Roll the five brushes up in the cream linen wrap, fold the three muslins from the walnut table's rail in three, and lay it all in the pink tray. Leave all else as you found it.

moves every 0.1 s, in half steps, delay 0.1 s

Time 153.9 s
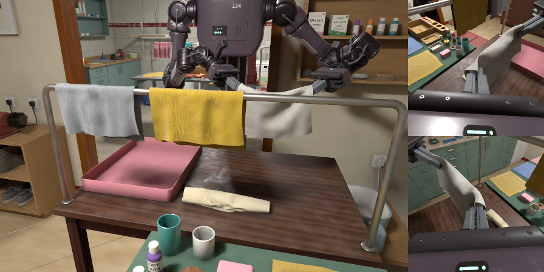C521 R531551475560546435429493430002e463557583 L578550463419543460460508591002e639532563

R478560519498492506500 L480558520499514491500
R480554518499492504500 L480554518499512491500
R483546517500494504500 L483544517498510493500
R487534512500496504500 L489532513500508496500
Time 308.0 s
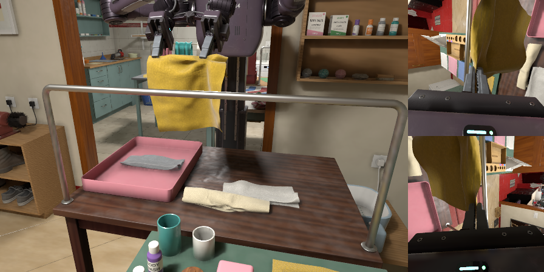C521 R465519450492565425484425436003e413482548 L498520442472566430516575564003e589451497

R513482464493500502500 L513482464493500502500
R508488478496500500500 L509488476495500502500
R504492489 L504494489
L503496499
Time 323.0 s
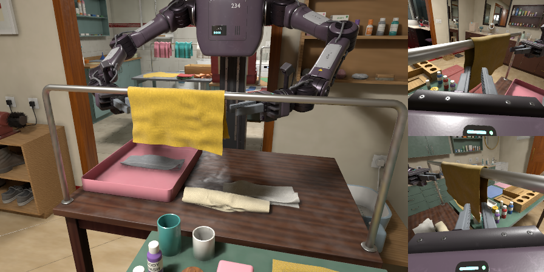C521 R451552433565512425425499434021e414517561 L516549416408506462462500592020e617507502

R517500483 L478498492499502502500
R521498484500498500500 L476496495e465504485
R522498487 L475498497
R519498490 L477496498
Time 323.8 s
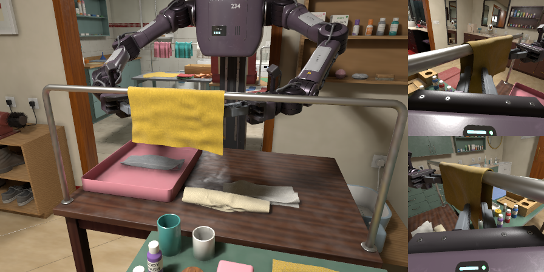C521 R457552426567512426426500433021e419518553 L506549413407505463463500593020e608509499

L499498504
R501498503500500500495 L499496502500500500495
hold
R501498503500500500495 L501498503
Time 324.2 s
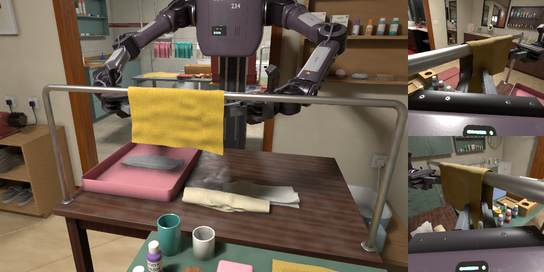C521 R458553426566512426426500433021e419518553 L505549413407505463463500593020e607509498

hold
hold
hold
R501498503500500500495 L501498503500500500495
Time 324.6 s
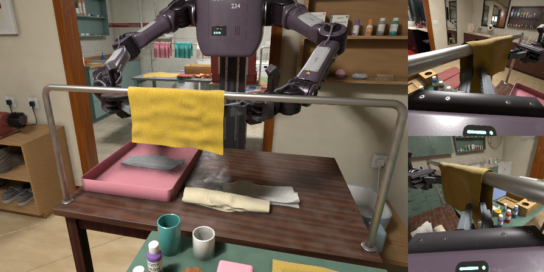C521 R458553426567512426426500433016e419518553 L505549413407505463463500593015e607509498

R499498502
R499498502500500500492 L502496501498500499497
R499498502
R499498502500500500495 L502498501500500500495
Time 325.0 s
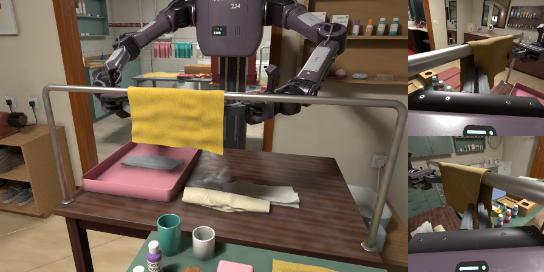C521 R457553425567512426426500433005e419518553 L505549413407505463463500593004e607509498

R499498502 L504498501
L504498501
R501496503 L502498501
hold
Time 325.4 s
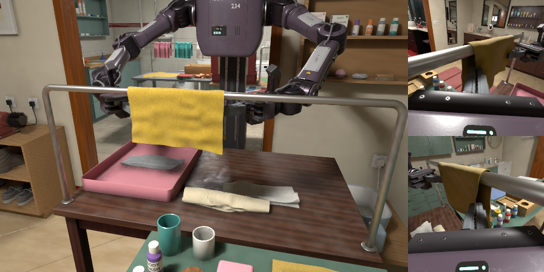C521 R457553425567512426426500433002e420518552 L506549412407505463463500593002e607509498

R501498503
hold
R501498503
hold
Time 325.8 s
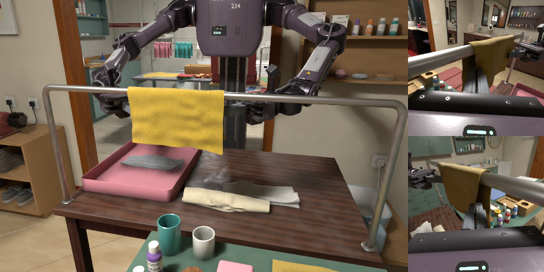C521 R457553425567512426426500433002e420517552 L506549412407505463463500593002e607509498

hold
L502498501
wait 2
R500496504
hold
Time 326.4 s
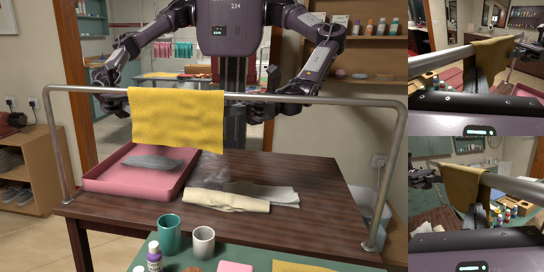C521 R457552425567512426426500433002e420517552 L506549412407505463463500593002e607509498

R500498504
hold
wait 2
R502496505 L502496505
R504490517501502503500 L506490517501500498500
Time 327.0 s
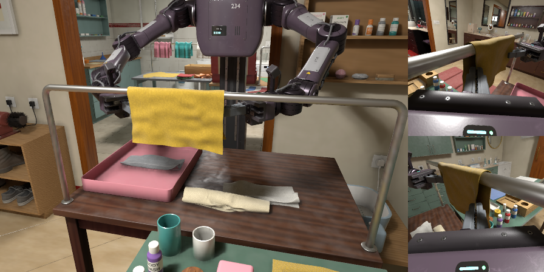C521 R457552425567512426426500433002e420517552 L506549412407505463463500593002e607509498

R508480531 L510482531501500496500
R513468545503502503500 L512472547503500493500
R516458555505502504500e464478544 L514466559504500491500
R516450560507504505500 L515458561504498489500
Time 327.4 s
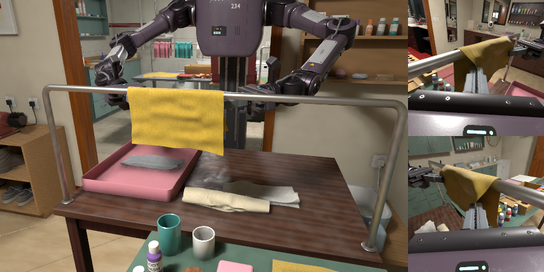C521 R459548432565516425425500434002e415517559 L508545419408510463462500593002e614505500

R517444558507504505500 L516450560505498487500
R516440555504504506500 L515446557505498487500
R512438552504504506500 L513446556505498487500e541452522
R512438554505504504500 L512444558506498489500
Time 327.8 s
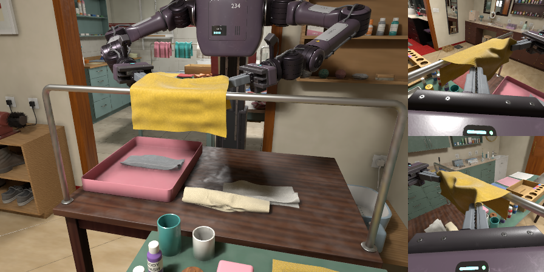C521 R462535444561521424422499437002e406510571 L511534432410520461460500592002e627494505

R511438556505502504500 L512444560505498493500
R512442560505500504500 L509444561502500494500
R510444564504500501500 L507444560502500494500
R508448563504500501500 L507450560
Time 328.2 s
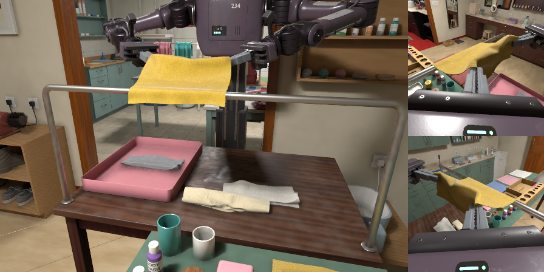C521 R464522457559526424421499439002e401502582 L513522445412526461459500591002e636486512

R505452562504500501500 L503456561503502497500
R494468562506498502500 L490472560506504496500
R481490561507496498500 L479494562508504497500e499490497
R467512560508494497500 L465514559509504499500e489498485
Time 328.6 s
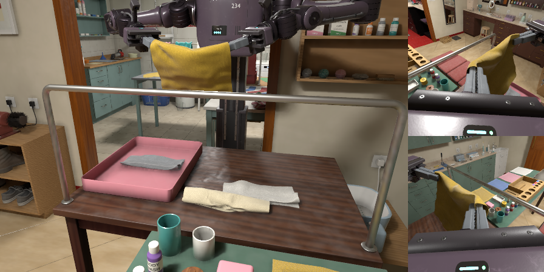C521 R464514471559530425421501438002e399492594 L512514459412530463461498592002e641483517

R458528561510494495500 L456528560511506500500e479504475
R454534560510494495500 L453536561511506500500
R454534560510494495500 L454534560511506500500
R455536562510494495500 L455536562513506499500
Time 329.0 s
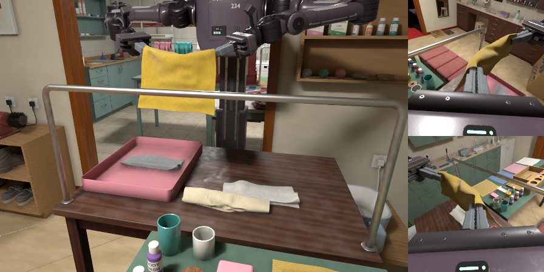C521 R454520484563533430424508435002e400482607 L502521472411533469464491593002e638484513

R458536561512494496500 L458536561513506499500
R456536560513494494500 L458538561513506499500
R457538558513494494500 L458540559513506499500e459514467
R462548556515494495500 L462546554515506499500
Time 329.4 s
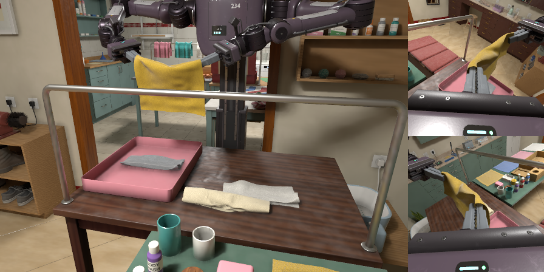C521 R444528497568537436428518433002e403473615 L492529485410537477468482593002e630488507

R465554553515494493500 L466552551518506498500
R468556550518494492500 L468554550520506499500
R471558549520494493500 L471556549520506499500
R470560551520494493500 L470558551520506499500e460532483
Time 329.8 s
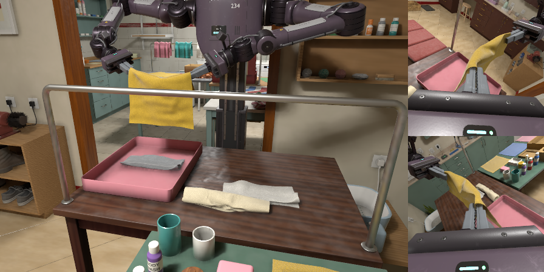C521 R435541508572541444432530433002e403471616 L484541496410541486472469591002e622493501

R470560551520494493500 L471560549520506499500e455530483
R474562546517494494500 L474562546520504499500
R479566539517494494500 L481566540519504496500
R486570531517494494500 L489570530516506497500
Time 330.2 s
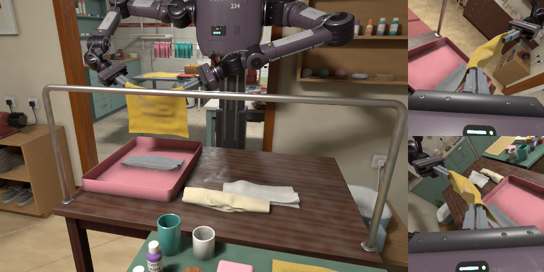C521 R428555519577544454437543435002e402473613 L477555506410544496475456586002e612501498

R493574523515496495500 L493574523515506499500
R498566516511496498500 L497566518513504499500e476528502
R501552513510496497500 L499554513510504497500
R500538511507498498500 L500538511507502498500
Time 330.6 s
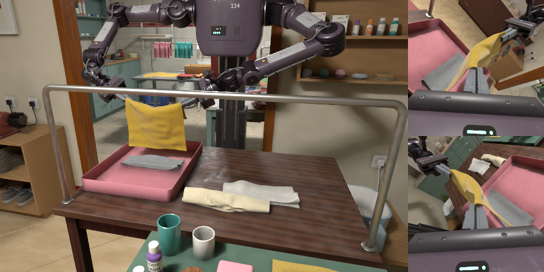C521 R426570523581545461441552438002e400483607 L475571511411545504477447582002e607509498

R501526509504498500500 L501526509
R502512505 L502510505502500501500
R503502503502500501500 L504502501
hold
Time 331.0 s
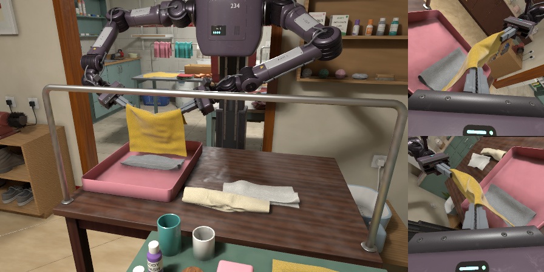C521 R426576524581545464442554439002e400489605 L474576512411545506478445580002e605512499

R504496501
hold
hold
hold
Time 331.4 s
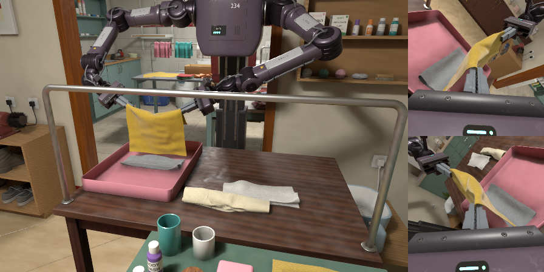C521 R426576524581546464442555439002e400489605 L474576512411545506478445580002e605512499

R502498501 L504498500
hold
hold
hold
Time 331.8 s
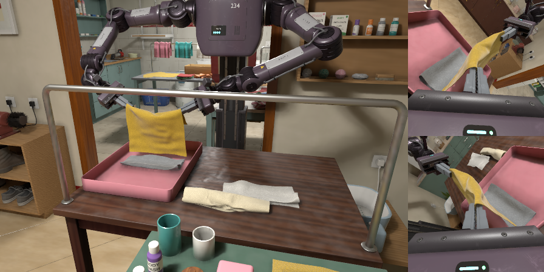C521 R426576524581546464442555439002e400489605 L475576511411545506478445580002e605512499

hold
hold
hold
hold
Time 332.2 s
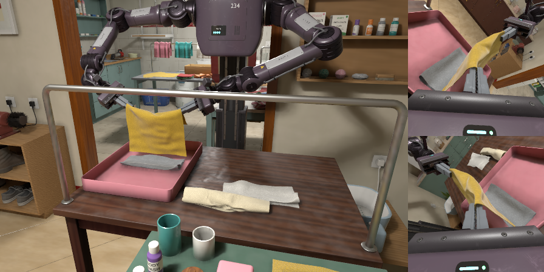C521 R426576524581546464442555439002e400489605 L475576511411545506477445581002e605512499

hold
R504498501
hold
hold
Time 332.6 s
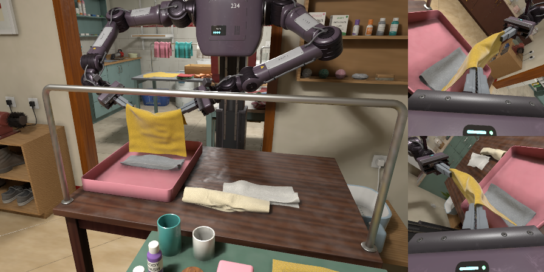C521 R426576524581546464442555439002e400489605 L475576511411545506478445581002e605512499

hold
hold
hold
hold
